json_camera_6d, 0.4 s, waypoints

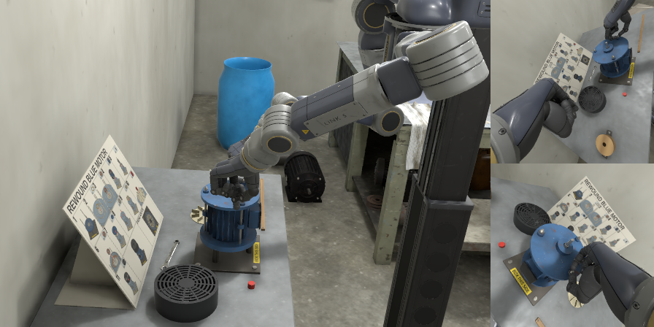R -10 52 1539, -10 90 42, -91 9 -40, 0, tips 14 34 107, 19 55 109, 7 44 63, -10 42 56, -22 41 51. L -18 84 1162, -6 90 43, 69 35 -63, 0, tips 21 -44 80, 17 -48 125, 6 -44 74, -10 -40 66, -22 -39 59. Base. Camera 898, 5 -90 -43
{"right": {"position": [-0.010, 0.052, 1.539], "rotation": [0.400, 0.418, -0.816, -0.911, 0.086, -0.403], "gripper": 0.000, "thumb": [0.014, 0.034, 0.107], "index": [0.019, 0.055, 0.109], "middle": [0.007, 0.044, 0.063], "ring": [-0.010, 0.042, 0.056], "little": [-0.022, 0.041, 0.051]}, "left": {"position": [-0.018, 0.084, 1.162], "rotation": [0.718, -0.263, 0.645, 0.694, 0.348, -0.631], "gripper": 0.000, "thumb": [0.021, -0.044, 0.080], "index": [0.017, -0.048, 0.125], "middle": [0.006, -0.044, 0.074], "ring": [-0.010, -0.040, 0.066], "little": [-0.022, -0.039, 0.059]}, "base": [0.000, 0.000, 0.000]}

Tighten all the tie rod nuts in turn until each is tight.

{"right": {"position": [-0.010, 0.052, 1.540], "rotation": [0.399, 0.417, -0.817, -0.912, 0.084, -0.402], "gripper": 0.011, "thumb": [0.015, 0.029, 0.107], "index": [0.018, 0.064, 0.108], "middle": [0.007, 0.044, 0.068], "ring": [-0.010, 0.041, 0.061], "little": [-0.021, 0.039, 0.055]}, "left": {"position": [-0.018, 0.084, 1.163], "rotation": [0.718, -0.262, 0.645, 0.694, 0.347, -0.631], "gripper": 0.000, "thumb": [0.021, -0.044, 0.081], "index": [0.017, -0.048, 0.125], "middle": [0.006, -0.044, 0.075], "ring": [-0.010, -0.040, 0.067], "little": [-0.022, -0.039, 0.060]}, "base": [0.000, 0.000, 0.000]}
